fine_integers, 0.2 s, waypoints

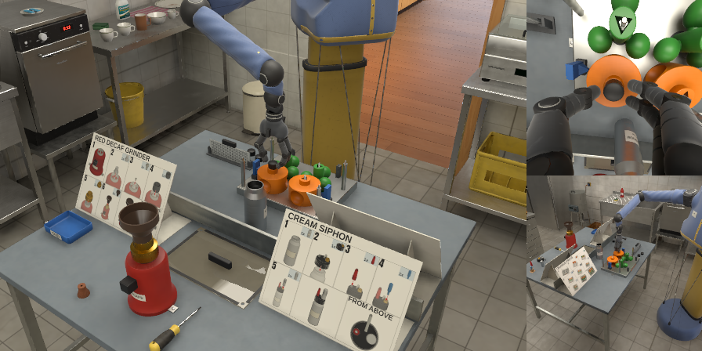R 668 -497 154, 0 -1 -100, 66 75 -1, 44, tips 0 -35 176, 15 31 177, -15 31 177. Base. Camera 2363 -852 1192, -83 15 -54, 19 98 -1
66828,-49727,15428,11085,29392,-216,4360,0,-3481,17566,1517,3119,17737,-1517,3138,17690,0,0,0

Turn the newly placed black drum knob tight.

66422,-49874,18140,10831,29500,-207,5784,0,-4081,17666,1517,3909,17819,-1517,3938,17790,-2,1,3
